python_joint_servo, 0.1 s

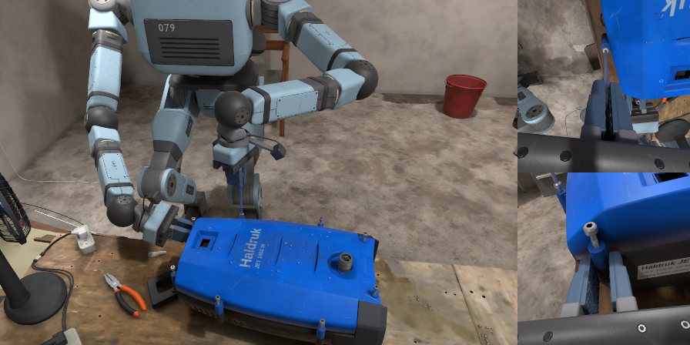R joints 45 -3 -44 46 -78 54 -85, 708 126 101, 6 96 -27, 100 -6 0, 15. L joints 71 36 -71 88 -106 96 -65, 664 237 240, 0 0 -100, 92 -39 0, 3. Torso joints 151. Camera 1342 374 742, -81 -10 -57, -12 99 -1
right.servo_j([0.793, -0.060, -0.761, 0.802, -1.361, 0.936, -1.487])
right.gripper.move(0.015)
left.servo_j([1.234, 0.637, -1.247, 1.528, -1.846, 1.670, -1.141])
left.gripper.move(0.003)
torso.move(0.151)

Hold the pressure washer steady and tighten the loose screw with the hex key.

right.servo_j([0.793, -0.059, -0.761, 0.804, -1.362, 0.935, -1.487])
right.gripper.move(0.000)
left.servo_j([1.256, 0.653, -1.286, 1.544, -1.824, 1.655, -1.592])
left.gripper.move(0.000)
